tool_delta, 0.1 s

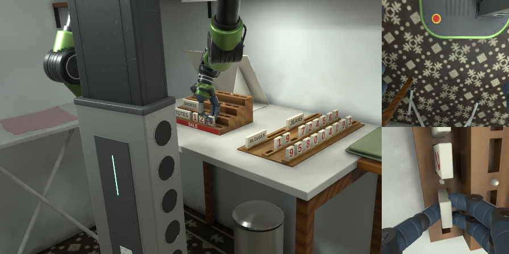R 49 479 1493, 15 98 14, 71 -21 68, 5, tips 0 -11 144, 12 11 146, -12 11 147. L -242 626 1243, 2 100 2, -66 3 -75, 126, tips 0 75 145, 12 -74 147, -12 -74 147. Base. Camera 1398, -2 33 94, 100 7 0

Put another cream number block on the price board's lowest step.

R500500503500500500495t500525486i500476487m500475487 L500500500
